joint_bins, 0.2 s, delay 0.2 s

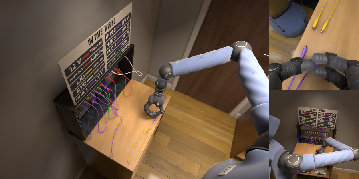R joints 90 52 -109 112 -62 12 111, 624 -219 47, -19 33 -93, 79 62 6, 0, tips 0 -9 158, 15 5 159, -15 7 159. Torso joints 776. Base. Camera 311 341 1132, 41 -45 -79, -68 -73 7

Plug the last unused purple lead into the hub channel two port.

128 128 128 128 128 128 128 0 128 127 128 128 128 128 128 128 128 128 128 128 128
